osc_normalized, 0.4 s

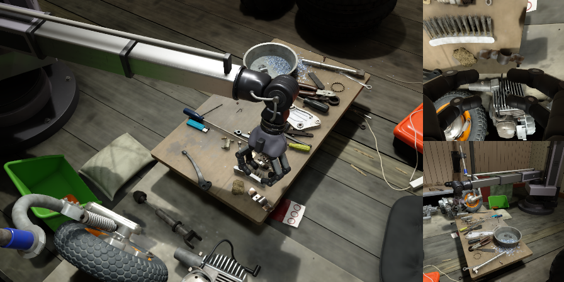R 827 617 85, 18 -32 -93, 87 48 0, 31, tips 18 -24 131, 18 23 130, -18 23 131, -18 -23 131. Camera 1398 327 1033, -60 18 -78, 39 92 -8

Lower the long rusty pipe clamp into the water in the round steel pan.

[0.173, -0.109, 0.004, -0.009, 0.005, -0.293, 0.51, 0.000, 0.000, 0.000, 0.000, 0.000, 0.000, 0.000, 0.000, 0.000, 0.000, 0.000, 0.000]
